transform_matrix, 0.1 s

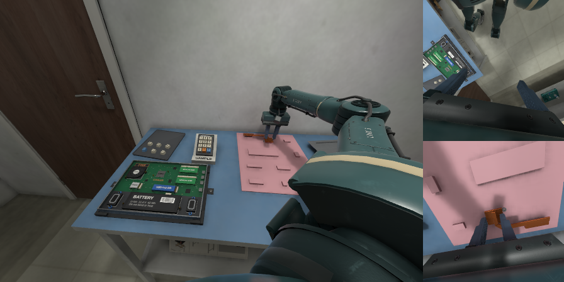R 386 -673 40, 1 -1 -100, 71 71 0, 29. L 316 157 399, 0 0 -100, 0 100 0, 110. Base. Head -40 36. Camera 97 -56 450, 62 -52 -58, -64 -77 0
right matrix: -0.706 0.709 0.008 0.386 0.709 0.706 -0.008 -0.673 -0.011 0.000 -1.000 0.040; gripper: 0.029
left matrix: -1.000 0.000 0.000 0.316 0.000 1.000 -0.001 0.157 0.000 -0.001 -1.000 0.399; gripper: 0.110
base: 0.000 0.000 0.000
head: -0.697 0.620

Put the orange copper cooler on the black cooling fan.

right matrix: -0.712 0.702 0.003 0.386 0.702 0.712 -0.014 -0.672 -0.012 -0.008 -1.000 0.036; gripper: 0.021
